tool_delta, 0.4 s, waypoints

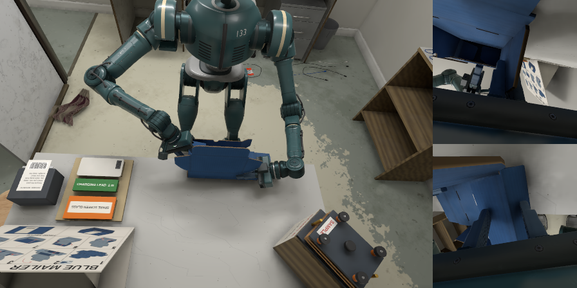R -15 824 439, 52 84 -17, -85 53 0, 46. L 175 839 381, -91 41 0, 0 1 -100, 3. Base. Camera 1687, 9 85 52, 99 -10 0

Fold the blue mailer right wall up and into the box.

R508507520462524490489 L499500502500499501497
